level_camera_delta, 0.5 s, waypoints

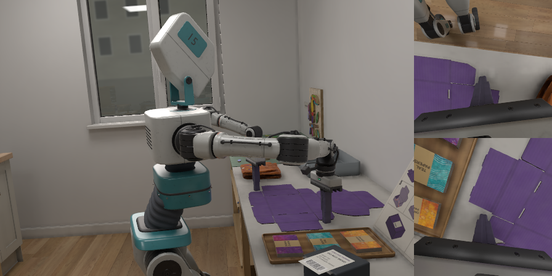R 389 547 1308, 1 100 -1, -26 1 97, 0. L 193 547 1728, 0 100 0, -26 0 97, 0. Base. Camera 559, -1 17 99, 100 7 0

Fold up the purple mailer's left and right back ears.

R514501522 L502501492500500500500
